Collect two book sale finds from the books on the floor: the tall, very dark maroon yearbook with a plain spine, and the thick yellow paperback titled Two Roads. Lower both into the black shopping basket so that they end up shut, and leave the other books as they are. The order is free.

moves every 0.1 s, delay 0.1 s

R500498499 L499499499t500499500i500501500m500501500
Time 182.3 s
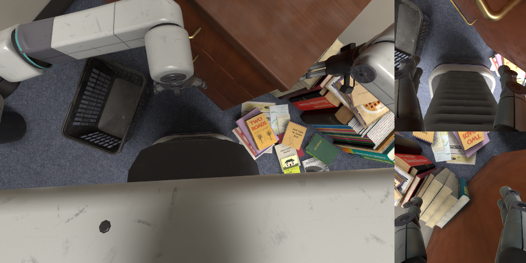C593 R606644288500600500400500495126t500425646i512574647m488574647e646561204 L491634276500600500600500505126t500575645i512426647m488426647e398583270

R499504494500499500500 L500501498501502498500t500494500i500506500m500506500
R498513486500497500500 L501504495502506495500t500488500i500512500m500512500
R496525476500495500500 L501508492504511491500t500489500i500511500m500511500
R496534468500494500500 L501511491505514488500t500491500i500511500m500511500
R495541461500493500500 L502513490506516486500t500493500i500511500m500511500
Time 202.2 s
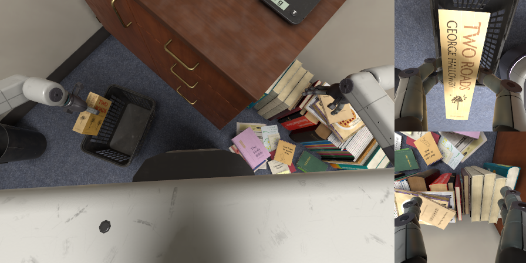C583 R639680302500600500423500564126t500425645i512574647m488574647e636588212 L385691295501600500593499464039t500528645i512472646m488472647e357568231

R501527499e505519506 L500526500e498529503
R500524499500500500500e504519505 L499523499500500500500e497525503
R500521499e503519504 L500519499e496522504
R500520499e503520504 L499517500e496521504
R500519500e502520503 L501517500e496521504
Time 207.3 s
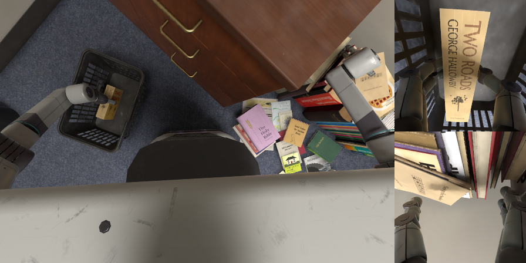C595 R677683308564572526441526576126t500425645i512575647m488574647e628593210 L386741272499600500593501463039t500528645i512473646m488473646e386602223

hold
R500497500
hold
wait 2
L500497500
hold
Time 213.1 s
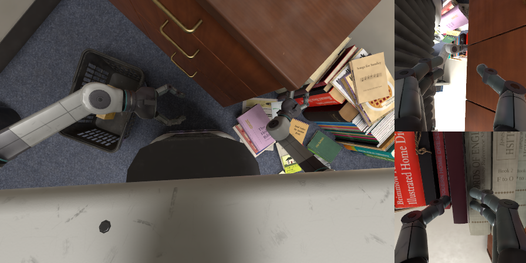C595 R631703279561526575423500563031t500475645i512523647m488523647e606606190 L491643257583555494507500600056t500537646i512464647m488464647e368584209

Rt500504500i500495500m500495500
Rt500504500i500495500m500495500
Rt500504500i500495500m500495500
Rt500499500i500495500m500495500
Rt500506498i500496498m500496498
Rt500517493i500489495m500488495
Rt500527488i500482492m500482492
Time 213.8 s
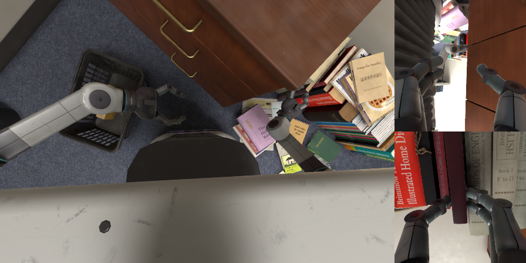C595 R631703279561526575423500563020t500479645i512516647m488516647e606606190 L491643257583555494507500600056t500537646i512464647m488464647e368584209

Rt500528486i500480491m500480491
Ri500479491m500479491
R500496499499500501500
R500491499496500503500
R500486500494500504500
R500481500493500505500
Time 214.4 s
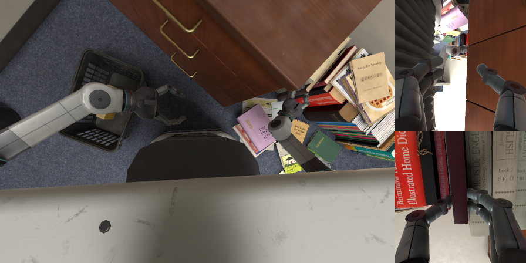C595 R631701279560531574423500563017t500482645i512516646m488516646e607604188 L491643257583555494507500600056t500537646i512464647m488464647e367584209

R500480499492500506500
R499478499492500507500
R499479500492500506500
R499480500492500506500
R500483500492500507500
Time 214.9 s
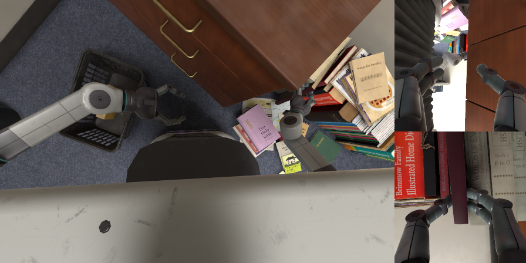C595 R631693279556548568423501563017t500482645i512516646m488516646e613596179 L491643257583555494507500600056t500537646i512464647m488464647e367584209

R500483500492500507500
R500484500491501507500
R500485500491501507500
R501484500491500507500
R500483501491500508500
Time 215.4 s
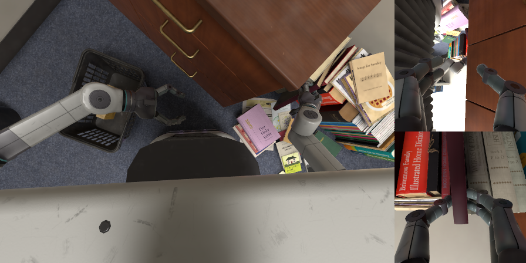C595 R631687279548565558423500564017t500482645i512516646m488516646e618588174 L491643257583555494507500600056t500537646i512464647m488464647e367584209

R500483501490500508500
R500483501490500508500
R501484501492500506500
R500485501494501505500
R500489501496501503500
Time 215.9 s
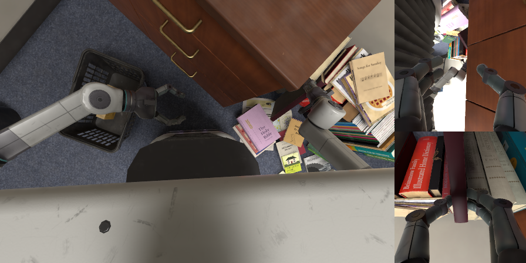C595 R631681279538580546422500563017t500482645i512515646m488516647e629577179 L491643257583555494507500600056t500537646i512464647m488464647e367584209

R500493500
hold
hold
hold
R500495499500500499500
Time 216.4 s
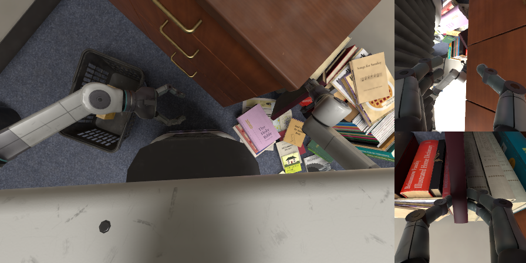C595 R631680279536582544423500564017t500482645i512516646m488516646e632575181 L491643257583555494507500600056t500537646i512464647m488464647e367584209

hold
R499492500 L499496500
R499486501501500499500e495498494 L499490501501500500500e503494497
R499477502e489495489 L499481501e506486494
R499469501501500500500e488490488 L500473500e507479492
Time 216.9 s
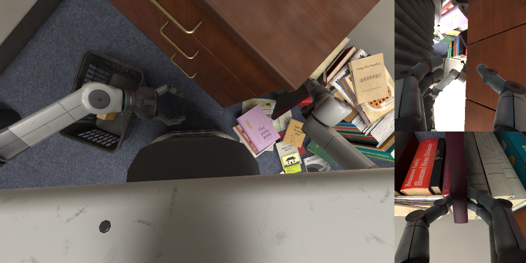C594 R631680281537582545423500563017t500482645i512516646m488516646e632577181 L490643258583555495507500600056t500537646i512464647m488464647e367585210

R499467499501500500500e491485490 L500471499501500500500e506477493
R499470499e493484492 L500473499e506477493
R499473499e494485495 L499476500e507478493
R499475499e494485496 L499477499e507478494
R499475499e494485496 L499479499e507479494
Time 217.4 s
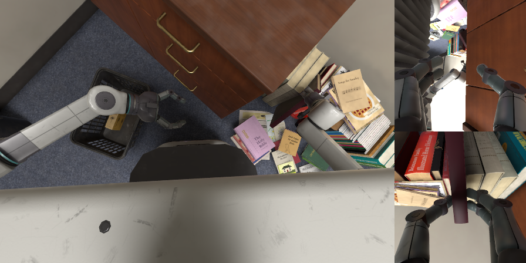C588 R630685293536581546423499563017t500482645i512516646m488516646e626589187 L490648270583556496506498600056t500537646i512464647m488464647e369592216

R499475499e494484496 L500479499e507479494
R499477498e493485497 L499481498e507480495
R500477498e493485497 L499480499e507479495
R500479497499500500500e492486497 L500482498499500500500e508480495
R499484496e490488498 L500486498e510482495
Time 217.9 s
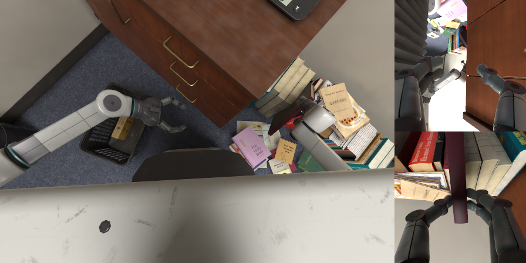C583 R630692303536581546422499563017t500482645i512516646m488516646e623598194 L489655279583555495506499600056t500537646i512464647m488464647e372598223

R499492496499500499500e491496500 L499495498499500500500e507490497
R499497497499500499500
L499501499
hold
hold
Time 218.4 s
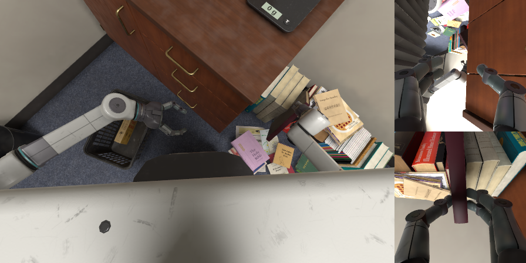C581 R629698305536582544422501563017t500482645i512516646m488516646e619602197 L489660282583555495506500600056t500537646i512464647m488464647e374600225

hold
R493490492500500500500
R487486484499500501500
R480482476498500502500
R475479470497500502500
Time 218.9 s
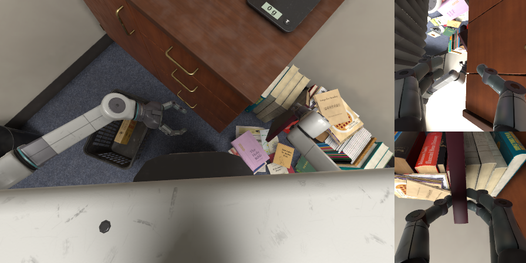C581 R626695301535583543422500563017t500482645i512516647m488516646e619601195 L489660283583556495506500600056t500537646i512464647m488464647e374600225

R470476464496500502500
R468473461496501503500 L501498499
R468473462497502503500 L510500497
R471476466497504503500 L520502494
R475479474498507502500t500526487i500478489 L526504492
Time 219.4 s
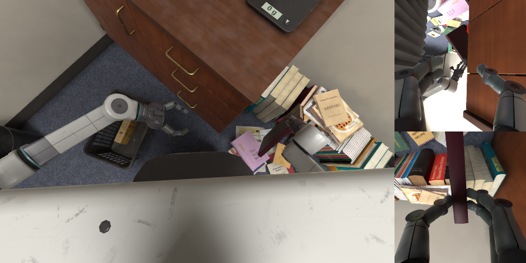C581 R611684283532587538424500564017t500482645i512516647m488516646e619592181 L492661282583555495506500600056t500537646i512464647m488464647e375601226

R479481480499510501500 L529505492
R481483485499513501500 L531505492
R483485489499515501500 L530504491
R484485491500516501500 L530504491
R483484490500517500500 L531505490
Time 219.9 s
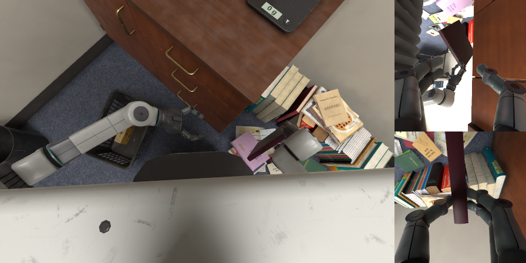C581 R601677274537589529439499579017t500481645i512516646m488516646e610593173 L507664278583555495506500600056t500537646i512464647m488464647e383608228

R484484490500516500500 L529505491
R484484490500516501500 L529504490
R484485490499516501500 L529504491
R484485490499516500500 L529505490
R484485491500516500500 L530505489
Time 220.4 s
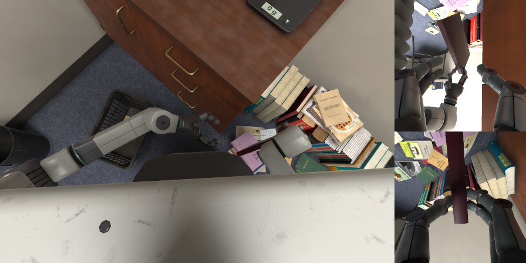C581 R594671269542589517465499594017t500481645i512516646m488516646e597599170 L523667273583555495506500600056t500537646i512464647m488464647e394615231

R484484491500516501500 L529504489
R484484490500516501500 L529504489
R484485490499516501500 L529504489500501500500
R486486491499515501500 L529505489
R487486492500514501500 L529504489
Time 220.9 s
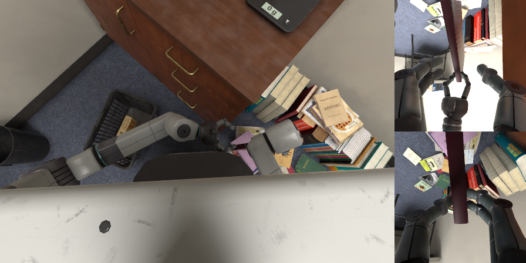C581 R586665264544590504493500600017t500481645i512516646m488516646e582604170 L539670268583555494507500600056t500537646i512464647m488464647e405620232

R489488494500511500500 L526504489
R492491496500507500500 L520503491
R496494498 L511501495
R498495498500501500500
hold
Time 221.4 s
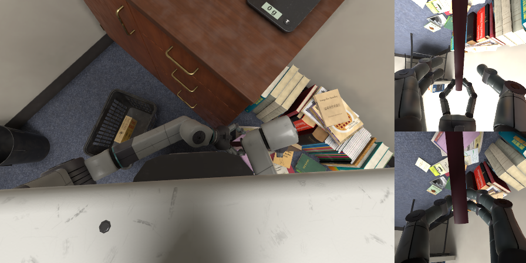C581 R582662262544590498507499600017t500481645i512516646m488516646e574607171 L549672264583555494507500600056t500537646i512464647m488464647e415624232

R499496499
hold
hold
R499497499500500501500
hold
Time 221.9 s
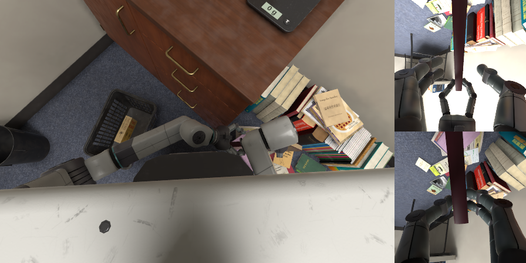C581 R582663262544590497507499600017t500481645i512516646m488516646e574607170 L549672264583555494507500600056t500537646i512464647m488464647e415624232

hold
hold
L507503499t500495500i500505500m500505500
L515509498500499500500
L523513497t500495500i500505500m500505500
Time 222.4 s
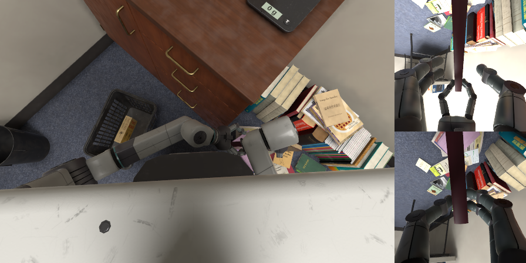C581 R582663262544590497507499600017t500481645i512516646m488516646e574606170 L551674264583555494507500600052t500535646i512466647m488466647e416624232

L525515496499499501500t500495500i500505500m500505500
L526515496499499501500t500495500i500505500m500505500
L525515496t500495500i500505500m500505500
L521512497500499501500t500495500i500505500m500506500
L515509497t500495500i500505500m500505500
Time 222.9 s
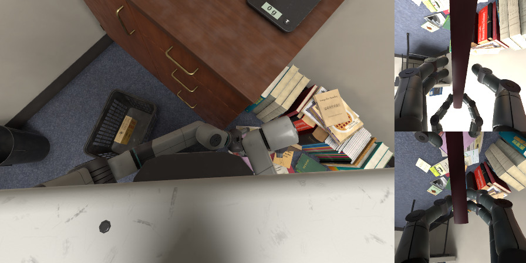C581 R582663262544590497507499600017t500481645i512516646m488516646e574606170 L564682262583556494506502600037t500528646i512473647m488473647e429626233

L507504499500499500500t500495500i500505500m500506500
Lt500495500i500505500m500506500
Lt500495500i500505500m500506500
Lt500495500i500505500m500506500
Lt500495500i500505500m500500499
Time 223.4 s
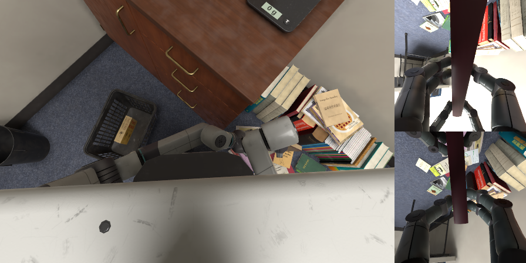C581 R582663262544590497507499600017t500481645i512516646m488516646e574606170 L567684262582556495505502600022t500520646i512480647m488481647e434626233

Lt500500499i500502500
Lt500489496i500508497m500510497
Lt500479490i500516493m500519493
Lt500472485i500522490m500524490
R498496499500500501500 L498498499500500501500m500522491
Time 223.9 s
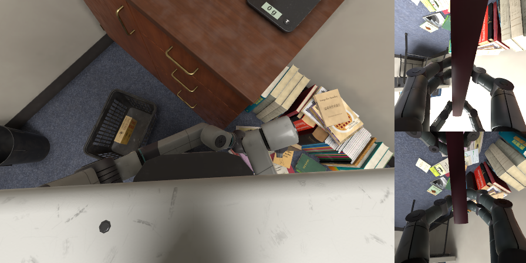C581 R582663262544590497507499600017t500481645i512516646m488516646e574606170 L567684262582556495505502600018t500518645i512483646m488483646e434626233

R492499500500500505500e500501501 L489499500500500505500t500473486m500522491
R485502501501501510500 L479499502501501509500
R479504501502501513500 L470498504502501513500
R475506501502501515500 L465498504503501516500
R474508501502502517500 L463499504503501517500
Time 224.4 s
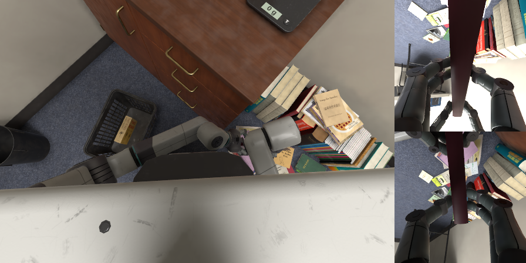C581 R575666262530595499508499600017t500481645i512516646m488516646e572606170 L557685263573568495505501600017t500517645i512483646m488483646e429626234

R474509501502503517500 L464500504502502517500
R473510500502503518500 L463500504502503517500
R473511500502503518500 L463499505502503517500
R473512500502504517500 L465500504502504517500
R473513499502504517500 L465500505502504517500
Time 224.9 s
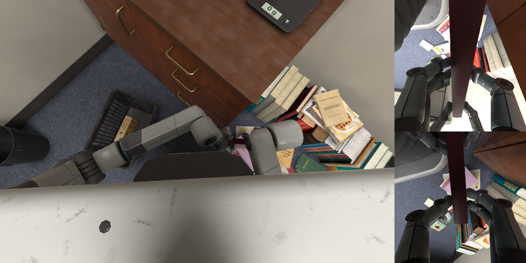C581 R561673263500600502513498599017t500481645i512515646m488516646e566605168 L538686266549587496510500600017t500517645i512483646m488483646e421624238

R472515499502505517500 L465500505503505517500
R472515499502505517500 L466500505503505517500
R477513499502505514500 L472500504502504514500
R483510499502504511500 L480500503501503511500
R491505498501502507500 L489499501501502506500
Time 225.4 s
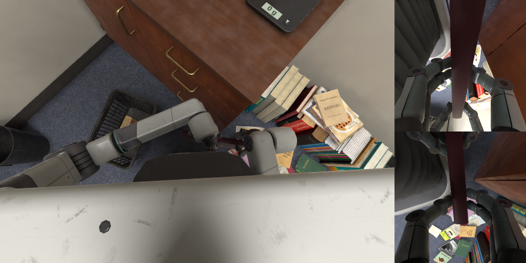C581 R547681264474596507522499598017t500481645i512515646m488516646e561603167 L522688268524597496517499598017t500517645i512483646m488483646e418622244

hold
hold
hold
R500496499
hold
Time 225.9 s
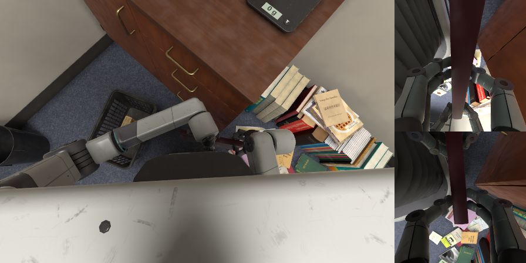C581 R545682264470595508523499597017t500481645i512515646m488516646e560603166 L520688268520598496519500598017t500517645i512483646m488483646e418621245

hold
hold
R500501499500500500500t500523489i500480490m500481492
Rt500511496i500490496m500491497
Rt500499500i500501500m500500501
Rm500501500 L500496499
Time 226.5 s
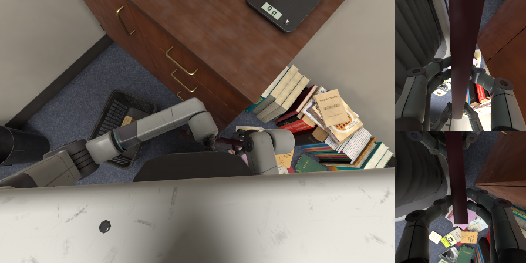C581 R545682264471595508523499597018t500481645i512515646m488516646e560603167 L520688268520598496519500598017t500517645i512483646m488483646e418621245

Rt500499500i500502500m500502500
Rt500499499i500502500m500502499
Rt500497500i500504500m500503500
Rt500490500i500511500m500510500
R500499499i500511500m500511500 Lt500474487m500523490
